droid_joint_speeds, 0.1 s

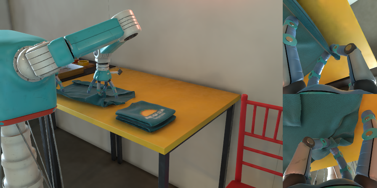R joints 106 42 -106 108 -74 59 53, 403 -101 50, -5 3 -100, -90 -43 3, 2, tips 0 -8 120, 75 0 122, 0 7 119, -75 0 122. L joints 51 56 -53 141 -108 99 -78, 298 200 30, 4 -4 -100, -97 -25 -3, 1, tips 0 8 121, 75 0 122, 0 -6 120, -75 0 122. Torso joints 375. Base. Camera -354 -1146 534, 65 67 -36, 71 -70 -1

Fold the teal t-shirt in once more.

[0.30, -0.03, -0.19, 0.21, 0.14, -0.07, 0.24, 1.00, 0.000, 0.000, 0.000, 0.000, 0.000, 0.000, 0.000, 0.000, 0.000, 0.000, 0.000, 0.000, 0.01, 0.01, 0.02, 0.02, 0.02, 0.01, 0.01, 1.00, 0.000, 0.000, 0.000, 0.000, 0.000, 0.000, 0.000, 0.000, 0.000, 0.000, 0.000, 0.000, -0.007, 0.000, 0.000, 0.00]
